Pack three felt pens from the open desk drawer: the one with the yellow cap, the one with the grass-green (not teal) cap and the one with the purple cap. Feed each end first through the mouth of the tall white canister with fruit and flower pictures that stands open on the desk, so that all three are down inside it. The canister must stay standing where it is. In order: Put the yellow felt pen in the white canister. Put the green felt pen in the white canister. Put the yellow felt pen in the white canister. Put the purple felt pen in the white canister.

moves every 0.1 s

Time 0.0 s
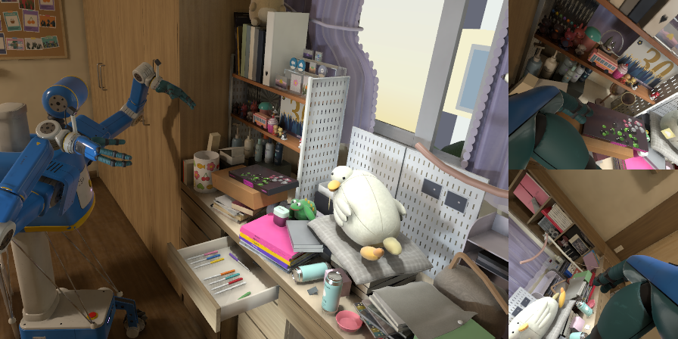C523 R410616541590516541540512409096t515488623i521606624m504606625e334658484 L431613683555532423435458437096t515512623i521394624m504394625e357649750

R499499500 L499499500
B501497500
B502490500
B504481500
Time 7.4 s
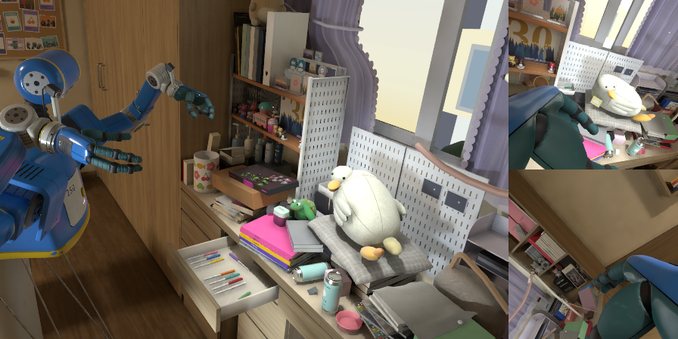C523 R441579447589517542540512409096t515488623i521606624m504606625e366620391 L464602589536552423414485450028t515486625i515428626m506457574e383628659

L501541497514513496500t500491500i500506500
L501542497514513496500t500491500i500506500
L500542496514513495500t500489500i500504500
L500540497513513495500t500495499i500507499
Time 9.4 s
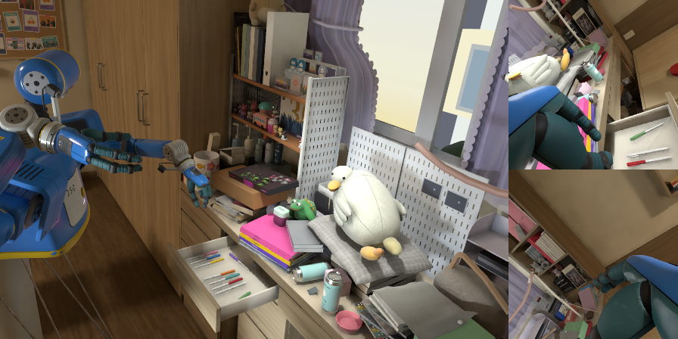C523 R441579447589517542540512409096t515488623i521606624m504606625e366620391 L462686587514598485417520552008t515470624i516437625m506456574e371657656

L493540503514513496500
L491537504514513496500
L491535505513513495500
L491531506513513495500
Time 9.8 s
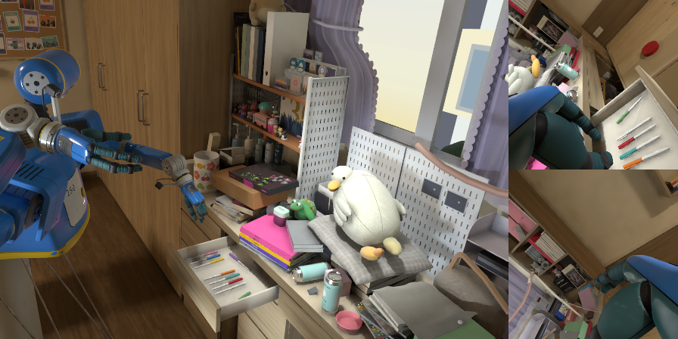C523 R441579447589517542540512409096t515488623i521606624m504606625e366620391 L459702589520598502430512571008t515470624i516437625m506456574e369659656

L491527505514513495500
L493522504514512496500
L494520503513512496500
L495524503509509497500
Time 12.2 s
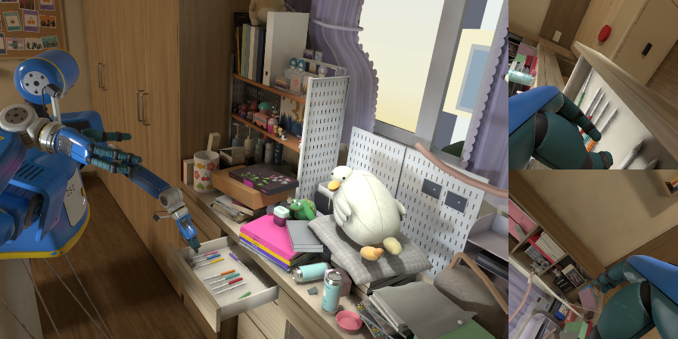C523 R441579447589517542540512409096t515488623i521606624m504606625e366620391 L456738594529594518447500585008t515470624i516437625m506456574e365670650

L503525501500499500500
L502522501
L501518501
L501513501
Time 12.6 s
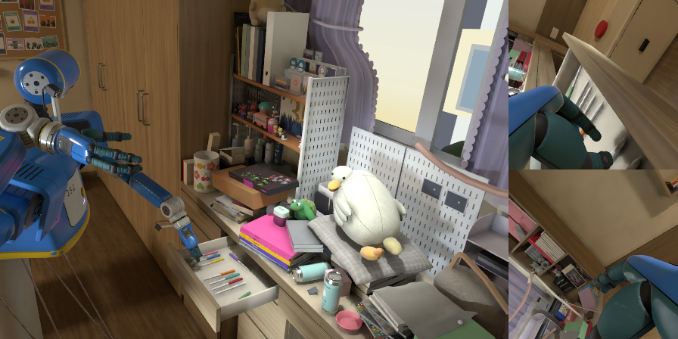C523 R441579447589517542540512409096t515488623i521606624m504606625e366620391 L457748594529594518446500584008t515470624i516437625m506456574e366674647

L500507501
hold
L499499500
hold
L499500500
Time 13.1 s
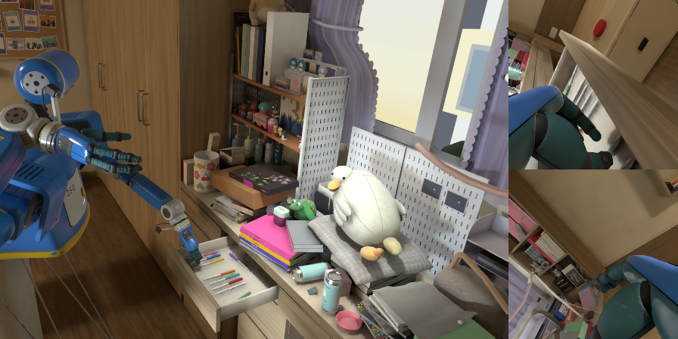C523 R441579447589517542540512409096t515488623i521606624m504606625e366620391 L458750594529594518446500584008t515470624i516437625m506456574e367675647

L500504501
L501508502
L500509502
L499508501
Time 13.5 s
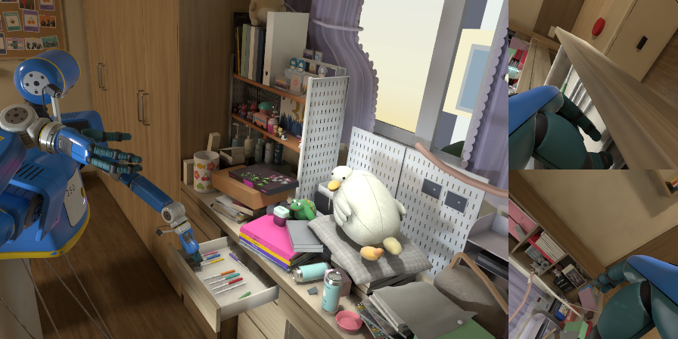C523 R441579447589517542540512409096t515488623i521606624m504606625e366620391 L458754595529594518446500584008t515470624i516437625m506456574e367676646

L499505500
hold
hold
Lt499496500i500503500
hold
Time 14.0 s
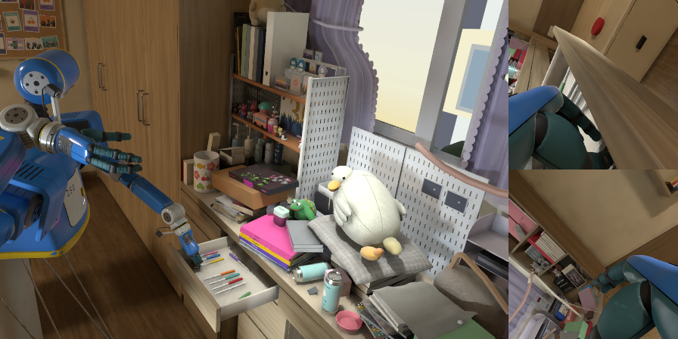C523 R441579447589517542540512409096t515488623i521606624m504606625e366620391 L458755595529594518446500584008t515470624i516438625m506456574e368677645

Li500504500
Lt500497500i500504500
Lt500497500i500504500
Li500504500
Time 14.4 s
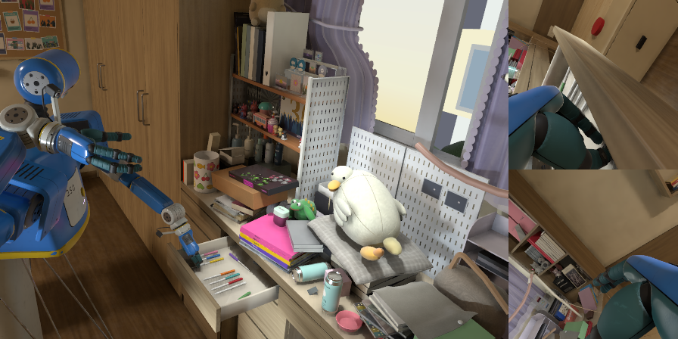C523 R441579447589517542540512409096t515488623i521606624m504606625e366620391 L458755595529594518446500584001t515465624i516443625m506457574e368677645

Lt500497500i500504500
Lt500497500i500504500
Lt500501500i500501500
Lt501497499i501505498m500500499
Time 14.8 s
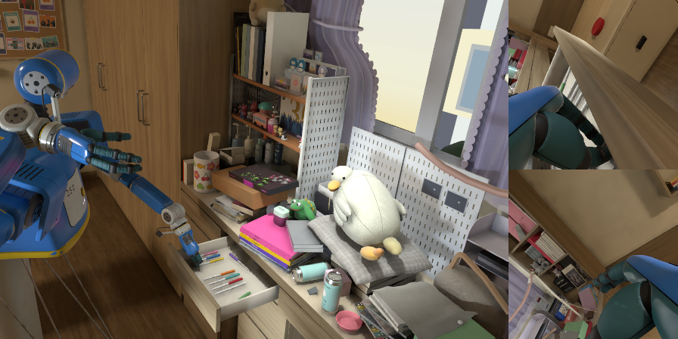C523 R441579447589516542540512409096t515488623i521606624m504606625e366620391 L458755595529594518446500584000t515465624i516445626m506457574e368677645

Lt501495498i501506497m500500497
Lt501493498i501506498
Lm500500497
Lm500500497
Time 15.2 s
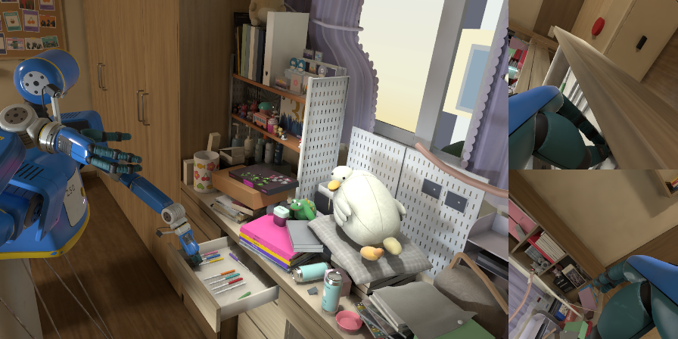C523 R441579447589516542540512409096t515488623i521606624m504606625e366620391 L458755595529594518446500584000t515461623i517448625m506456571e368677645

Lm500500497
hold
Lt501500500i500500499m501500500
Lt500506501i499493500m500500502
Lt500509502i498489501m500499504
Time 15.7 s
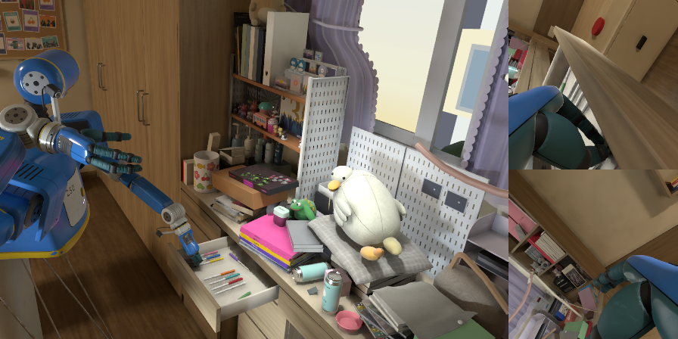C523 R441579447589517542540512409096t515488623i521606624m504606625e366620391 L458755595529594518446500584000t515462623i516445624m506456570e368677645

Lt500510501
Lt501508501i499493501m500500502
Lt501506500m500500502
hold
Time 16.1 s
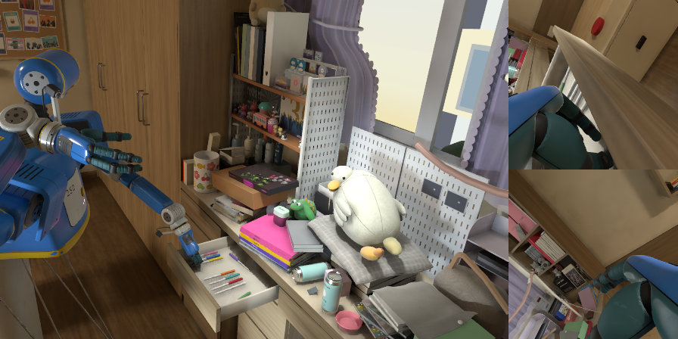C523 R441579447589517542540512409096t515488623i521606624m504606625e366620391 L458755595529594519446500584011t515472624i515437625m506456574e368677645

L499497500t501501500m500501501
L499489500t500498500
L498481499
L497477498
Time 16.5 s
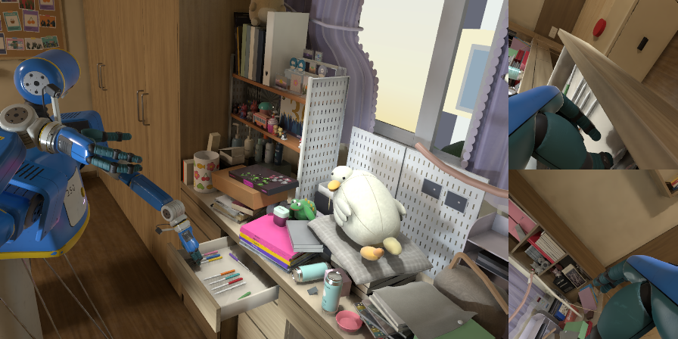C523 R441579447589517542540512409096t515488623i521606624m504606625e366620391 L458750594529594518446500584009t515471624i515436626m506457574e367675646

L497478499e495495505
L498486499t500499500
hold
hold
hold
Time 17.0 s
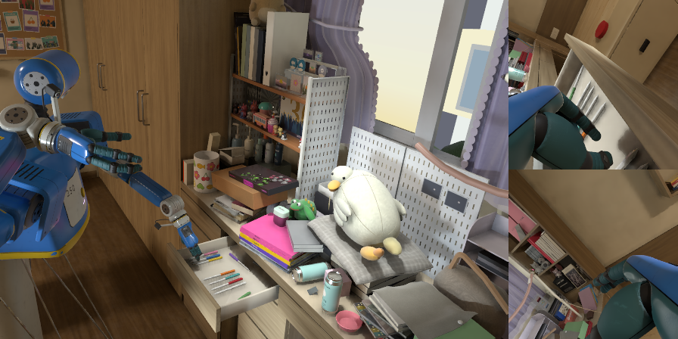C523 R441579447589517542540512409096t515488623i521606624m504606625e366620391 L457746594529594518446500584008t515470624i515436626m506457574e366674648

L507497494500501500500t500506500i500494500
L515495487500503500500t500507500
L522494481500504500500i500494500
L527493476500504500500
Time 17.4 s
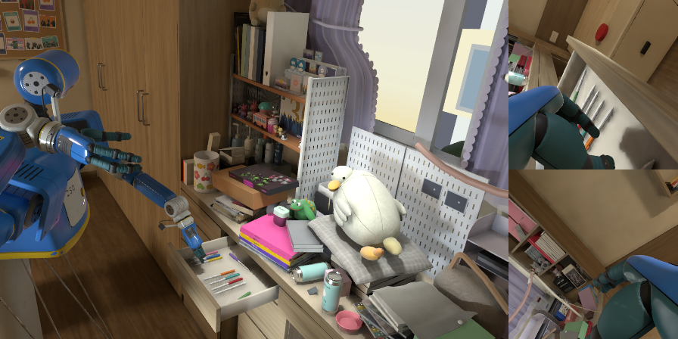C523 R441579447589517542540512409096t515488623i521606624m504606625e366620391 L463744589529594517449500586017t515476624i515431626m506457574e372676645

L533492472500505500500
L536491469500506500500
L537491468500506500500
L538490467500506500500
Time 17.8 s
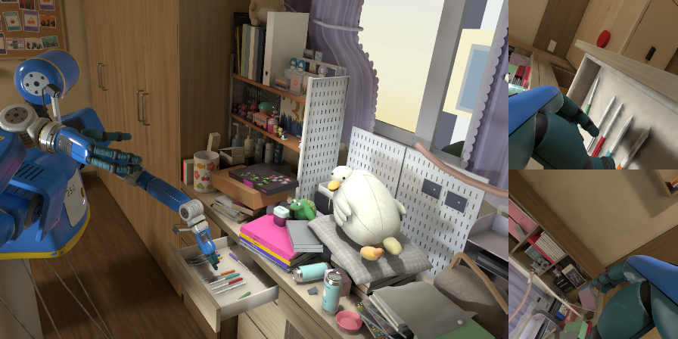C523 R441579447589517542540512409096t515488623i521606624m504606625e366620391 L478742576530594515456500590018t515477624i515430626m506457574e389678637

L537490468500506500500
L537491468500506499500
L535494471500507499500
L532498473500508500500
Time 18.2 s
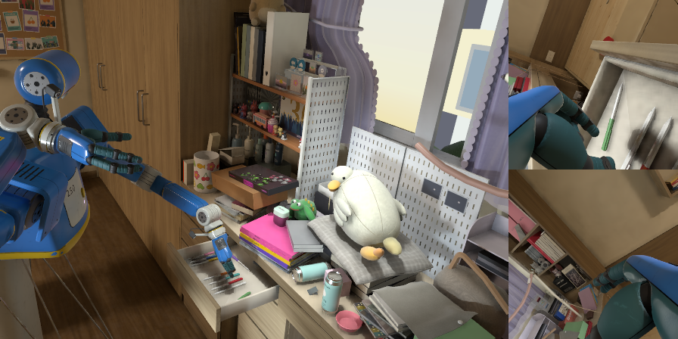C523 R441579447589517542540512409096t515488623i521606624m504606625e366620391 L494739562532594512465499594018t515477624i515430626m506457574e405677625

L528506478
L523514484
L516519492499500499500
L510520497
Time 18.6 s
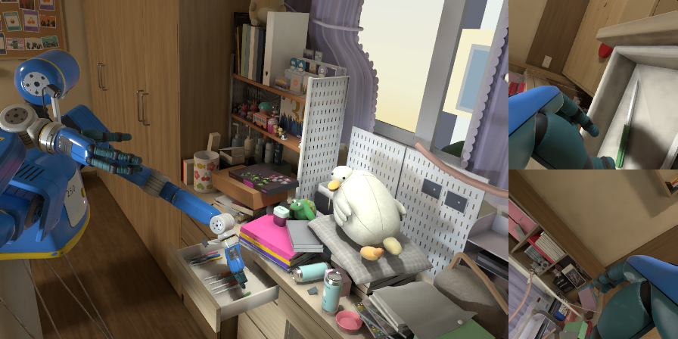C523 R441579447589517542540512409096t515488623i521606624m504606625e366620391 L504744554532594511469500595018t515477624i515430626m506457574e414677612

L505518500500500499500
L502514501
L501508501
hold
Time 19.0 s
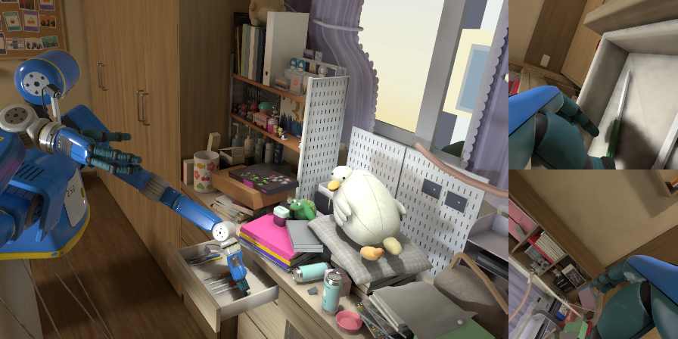C523 R441579447589516542540512409096t515488623i521606624m504606625e366620391 L506751554532594511469500595018t515477624i515430626m506457574e415678607

L499498501
hold
L498499501
L499504499500501500500
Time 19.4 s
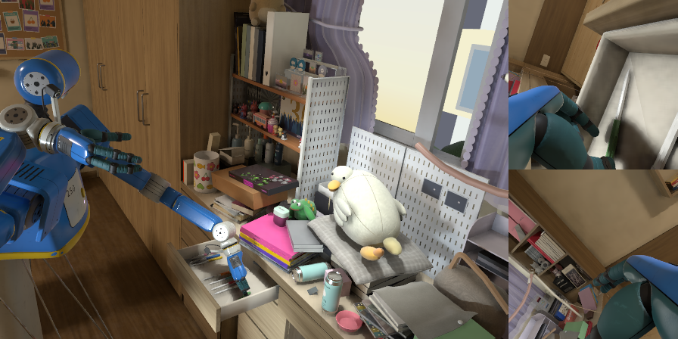C523 R441579447589516542540512409096t515488623i521606624m504606625e366620391 L506751554533594511469500595018t515477624i515430626m506457574e415678607

L499508498
L500509498500501500500
L499508500
L499504500
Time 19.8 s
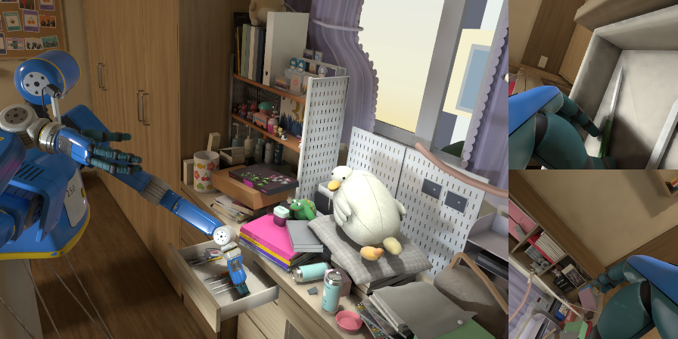C523 R441579447589517542540512409096t515488623i521606624m504606625e366620391 L506755553532594510471500596018t515477624i515430626m506457574e416679603

L499501501
hold
Lt500495500i500505500
hold
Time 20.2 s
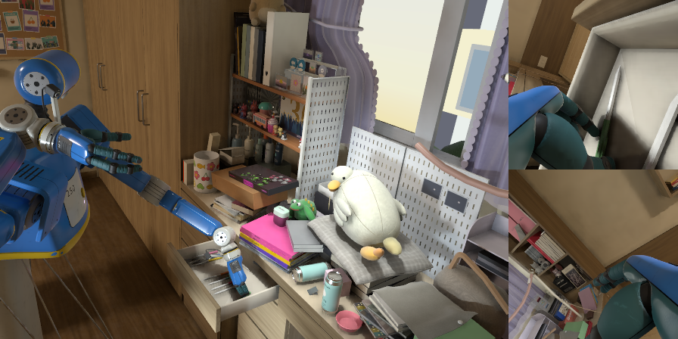C523 R441579447589516542540512409096t515488623i521606624m504606625e366620391 L506756553533594510471500596017t515476624i515430626m506457574e416679603

Lt500495500i500506500
Lt500496500i500506500
Lt500496500i500506500
Li501506500
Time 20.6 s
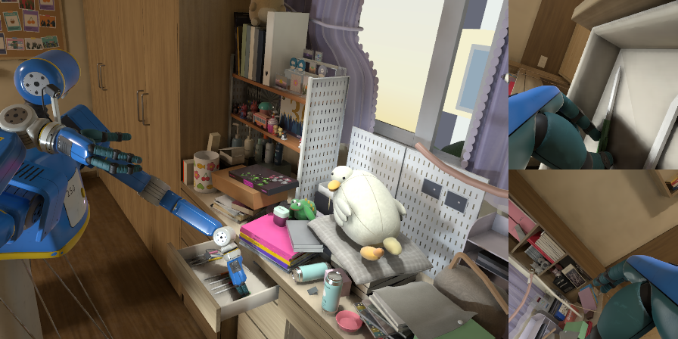C523 R441579447589516542540512409096t515488623i521606624m504606625e366620391 L506756553533594510471500596008t515470624i515437626m506457574e416679603

Lt500497500i501506500
Lt500496500i501506500
Li501507499
Lt500496500i501507499
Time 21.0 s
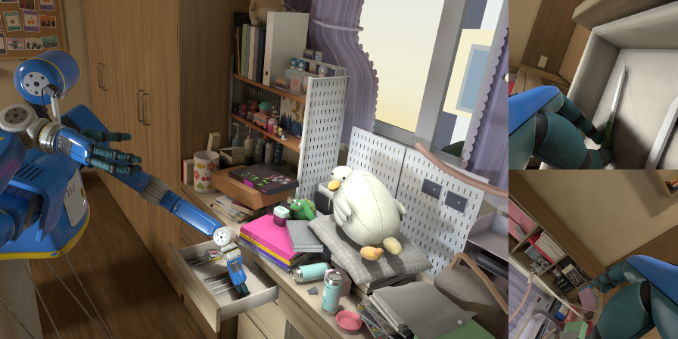C523 R441579447589516542540512409096t515488623i521606624m504606625e366620391 L506756553533594510471500596002t515467624i516443626m506457574e416679603

Lt500497499i500505498
Lt501493497i501507497m500500498
Lm500500497
Lt501496499i501503499m500500497
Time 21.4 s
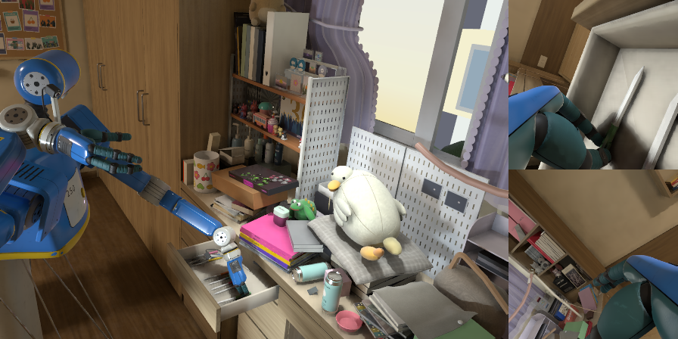C523 R441579447589516542540512409096t515488623i521606624m504606625e366620391 L506756554533594510471500596000t515466624i516446625m506457572e416679603

Lm500500497
Lm500500497
Lt501495499i500503499m500500497
L499497501
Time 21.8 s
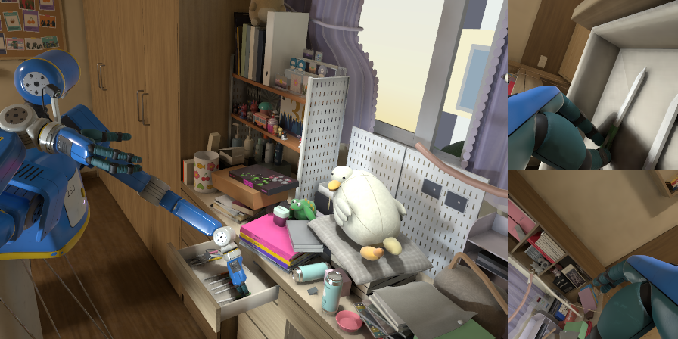C523 R441579447589516542540512409096t515488623i521606624m504606625e366620391 L506756554533594510471500596000t515466624i517445625m506457569e416679603

L499491500
L498483500
L496473500
L493465501
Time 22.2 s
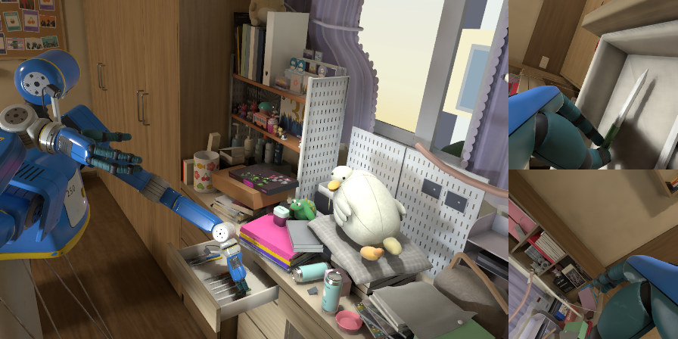C523 R441579447589517542540512409096t515488623i521606624m504606625e366620391 L505750553533594510471500596000t515466624i516445625m506457568e415678607

L488458507
L483455515500500499500t502495499m500499499
L479461523502500496500t502494499i501505499m500499498
L477468529504499493500t502493498i501506498
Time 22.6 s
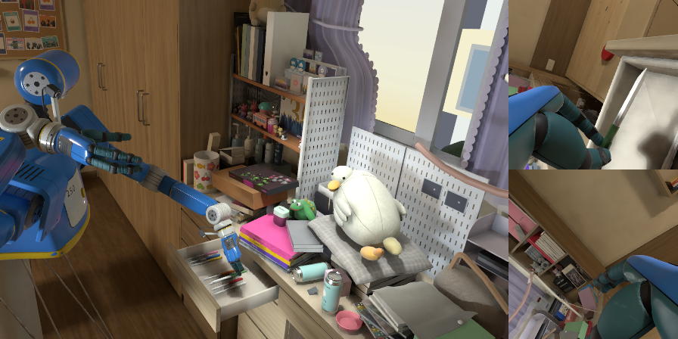C523 R441579447589516542540512409096t515488623i521606624m504606625e366620391 L499732559535593512470499596000t515466624i516445625m506456567e410674622

L475472533505498491500t502492498i501508498m500500497
L474473535506498490500t502491497i501509497
L472473538507498489500t502490497m500500497
L471471539506498490500
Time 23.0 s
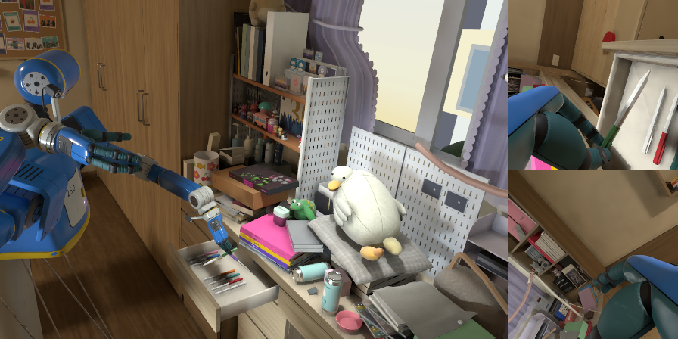C523 R441579447589516542540512409096t515488623i521606624m504606625e366620391 L489721574548585521467496594000t515465624i516446626m507456564e396670639

L471471540506498491500m500499499
L472471540506499491500
L472472539506499491500
L472471540506498490500
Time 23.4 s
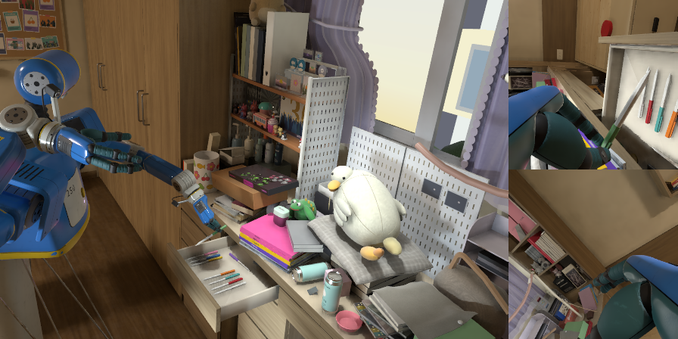C523 R441579447589516542540512409096t515488623i521606624m504606625e366620391 L478708591559576528465493593000t515465624i516446626m507455563e379661652

L471471540506498489500
L471471540506498489500
L472472540507497488500
L474473541508497487500
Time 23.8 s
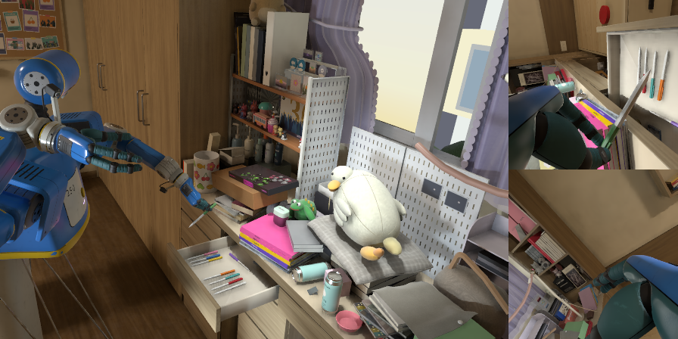C523 R441578448589516542540512409096t515488623i521606624m504606625e366620391 L467696609569562537460491591000t515465624i516446626m507455563e359647661

L475473542509498486500
L477473542509498486500
L478473544509497485500
L479473546509496485500
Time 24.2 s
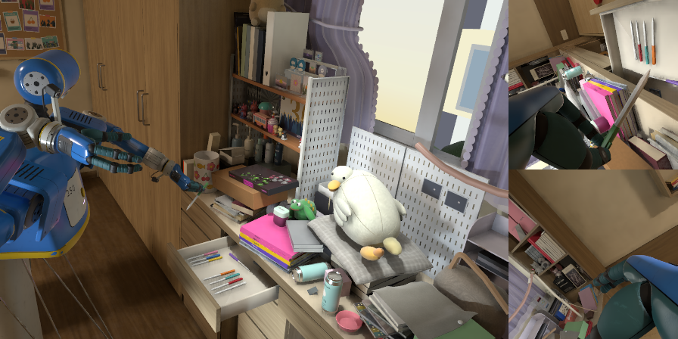C523 R441579447589517542540512409096t515488623i521606624m504606625e366620391 L458684627579542544456489589000t515465624i516446626m507455563e338637661

L481474549509496487500
L483475550507497488500
L485475551506497490500
L488476551505497492500
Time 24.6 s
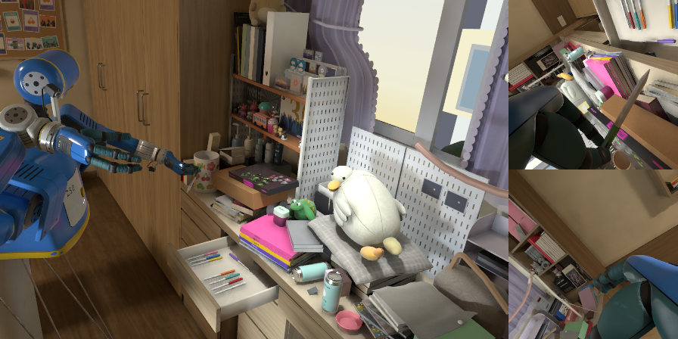C523 R441578448589516542540512409096t515488623i521606624m504606625e366620391 L451673648583523551451488586000t515465624i516446626m507455563e321635656

L491476551505498492500
L493476553505498492500
L496478552504498492500t502491497i501508497m500500499
L498479553504498492500t502495498i501504498
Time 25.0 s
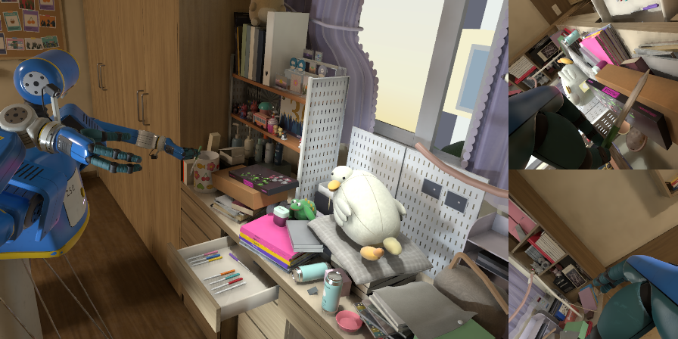C523 R441578448589516542540512409096t515488623i521606624m504606625e366620391 L449663670584511554448488584000t515465624i516446626m507455563e317633654

L501481551505498492500t502496499i500503499m500501501
L504483550505498493500m500501503
L506485545504498493500e517506507
L507487540504498494500t501496499m500500502
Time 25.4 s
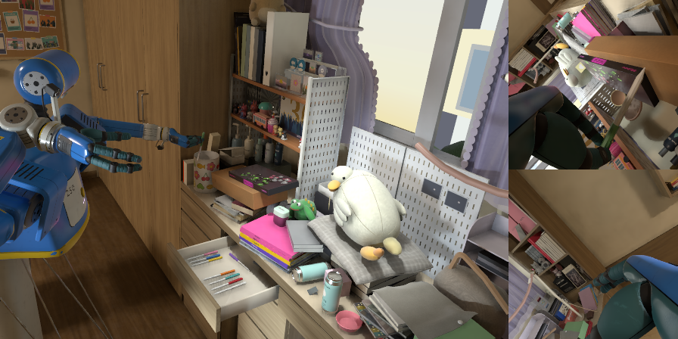C523 R441578448589516542540512409096t515488623i521606624m504606625e366620391 L451655691583498556445489583000t516465624i516445626m507456565e322635656

L507489534503498495500
L507491529503499495500
L506493523503499495500
L504494518502499496500
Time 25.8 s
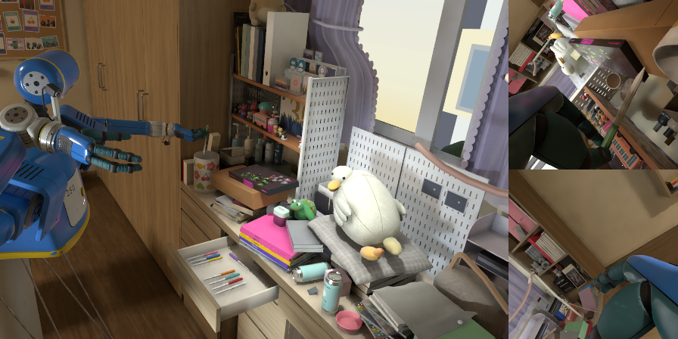C523 R441578448589517542540512409096t515488623i521606624m504606625e366620391 L454651704582490556443490581000t516465624i516445626m507455566e329638658

L502496510
hold
hold
hold
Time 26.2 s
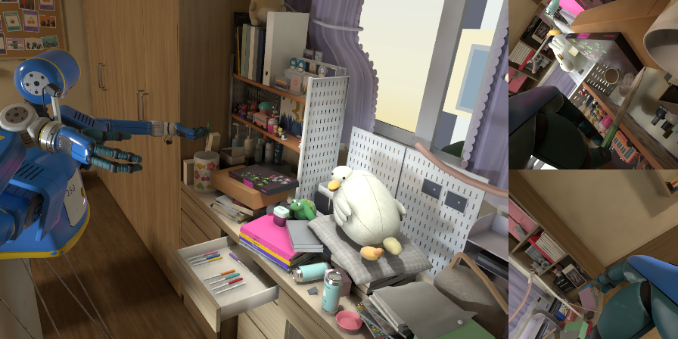C523 R441578448589517542540512409096t515488623i521606624m504606625e366620391 L455651707581488557442490581000t516465624i516445626m507455566e331639659

hold
hold
hold
L499498498
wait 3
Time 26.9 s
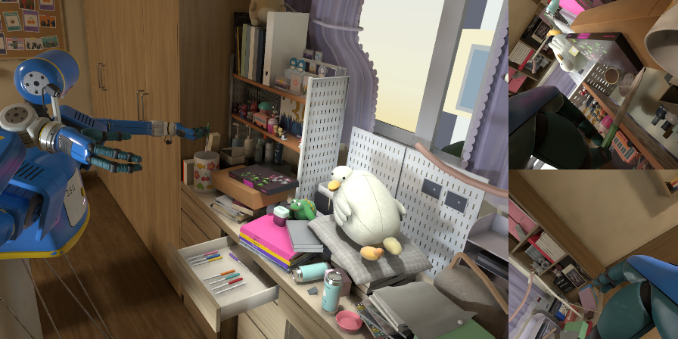C523 R441578448589517542540512409096t515488623i521606624m504606625e366620391 L455651707581488557442490581000t516465624i516445626m507455566e331639659

L499508499t500497499m500501501
L499518499m500501502
L499526499
L499530499i501503499
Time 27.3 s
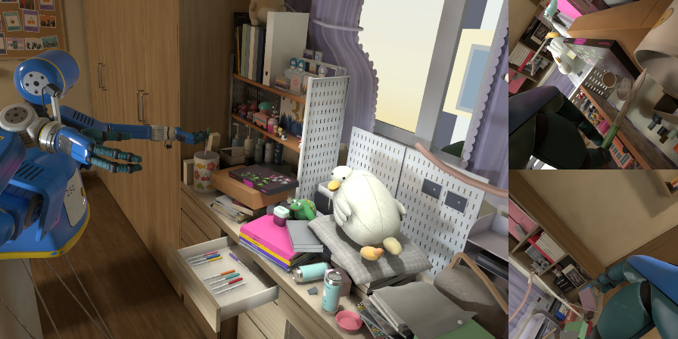C523 R441578448589517542540512409096t515488623i521606624m504606625e366620391 L455658706581488557442490581000t516466624i516445626m507456567e332644658

L499531498
L499528498
L499524498
L499520499
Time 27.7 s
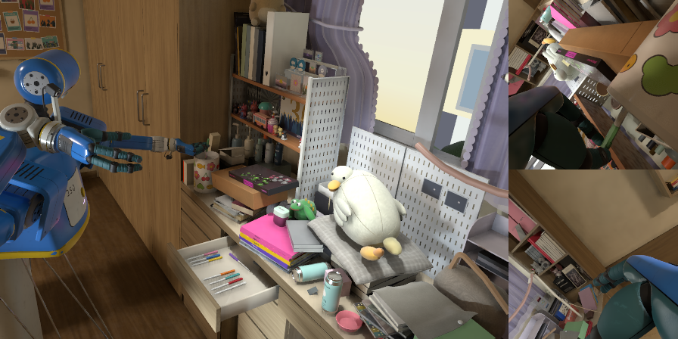C523 R441578448589517542540512409096t515488623i521606624m504606625e366620391 L455670706581488557442490581000t516466624i517445626m507456568e334652656

L498517499
L499512499t501497499i500502499
L499507499t500499500i500501500
Lt500501500i500499500
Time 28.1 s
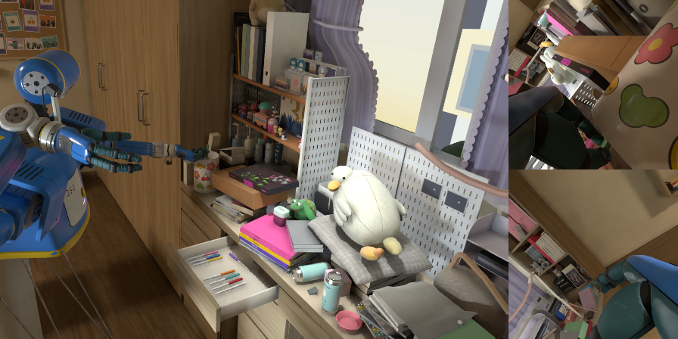C523 R441578448589517542540512409096t515488623i521606624m504606625e366620391 L454677706581488557442490581000t516466624i516444626m507456568e335656655

Lt500504500i500497500
Lt500505500i500495500
hold
Lt500500501i499495500m500500502
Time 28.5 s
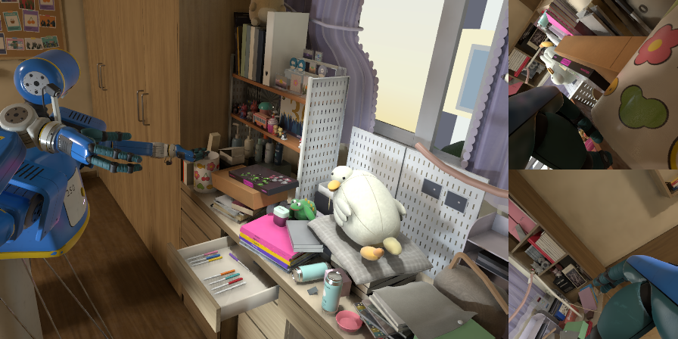C523 R441578448589517542540512409096t515488623i521606624m504606625e366620391 L454677706581488557442490581007t515470624i517440626m507456568e335656655

Lt500499500m500501503
Lm500501504
Lm500501503
Lm500500502
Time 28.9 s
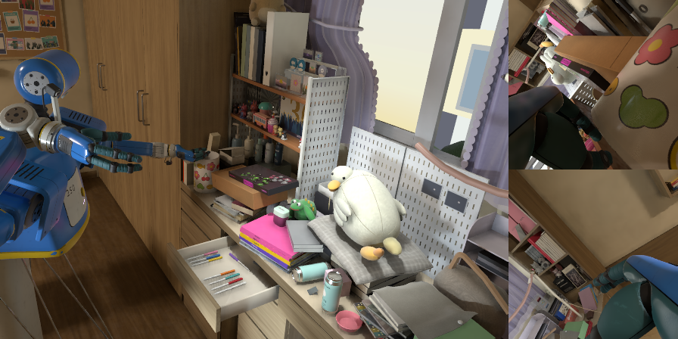C523 R441578448589517542540512409096t515488623i521606624m504606625e366620391 L454677706581488557442490581007t515469624i516437626m507458572e335656655

Lm500499502
hold
L499496499i500502499
L499487499t500497500i500505499m500500499
